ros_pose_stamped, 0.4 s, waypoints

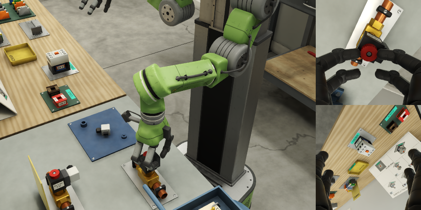R 196 -421 272, 46 -22 -86, 84 44 34, 126, tips 18 -74 147, 18 74 147, -18 74 147, -18 -74 147. L 501 176 99, 0 0 -100, -98 -22 0, 23, tips 18 19 131, 18 -19 131, -18 -20 130, -18 19 131. Base. Camera 1005 664 830, -58 -54 -61, -68 73 0
right_pose: {position: {x: 0.1956, y: -0.4211, z: 0.2715}, orientation: {x: 0.530, y: 0.806, z: 0.036, w: 0.262}}
right_gripper: {position: 0.1261}
right_thumb: {thumb_x: 0.0184, thumb_y: -0.0739, thumb_z: 0.1467}
right_index: {index_x: 0.0184, index_y: 0.0737, index_z: 0.1467}
right_middle: {middle_x: -0.0184, middle_y: 0.0737, middle_z: 0.1467}
right_ring: {ring_x: -0.0184, ring_y: -0.0737, ring_z: 0.1467}
left_pose: {position: {x: 0.5008, y: 0.1757, z: 0.0994}, orientation: {x: 0.779, y: -0.626, z: -0.001, w: 0.002}}
left_gripper: {position: 0.0227}
left_thumb: {thumb_x: 0.0185, thumb_y: 0.0193, thumb_z: 0.1308}
left_index: {index_x: 0.0184, index_y: -0.0194, index_z: 0.1305}
left_middle: {middle_x: -0.0184, middle_y: -0.0199, middle_z: 0.1302}
left_ring: {ring_x: -0.0184, ring_y: 0.0191, ring_z: 0.1305}
base: {forward: 0.0000, left: 0.0000, turn_left: 0.000}

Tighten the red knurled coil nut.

right_pose: {position: {x: 0.1957, y: -0.4211, z: 0.2714}, orientation: {x: 0.530, y: 0.806, z: 0.036, w: 0.261}}
right_index: {index_x: 0.0184, index_y: 0.0736, index_z: 0.1467}
right_middle: {middle_x: -0.0184, middle_y: 0.0736, middle_z: 0.1467}
right_ring: {ring_x: -0.0184, ring_y: -0.0736, ring_z: 0.1467}
left_pose: {position: {x: 0.5104, y: 0.1741, z: 0.0993}, orientation: {x: 0.582, y: -0.813, z: -0.002, w: 0.002}}
left_gripper: {position: 0.0234}
left_thumb: {thumb_x: 0.0185, thumb_y: 0.0203, thumb_z: 0.1308}
left_index: {index_x: 0.0184, index_y: -0.0192, index_z: 0.1306}
left_middle: {middle_x: -0.0184, middle_y: -0.0145, middle_z: 0.1302}
left_ring: {ring_x: -0.0184, ring_y: 0.0141, ring_z: 0.1305}
base: {forward: -0.0001, left: 0.0001, turn_left: 0.000}
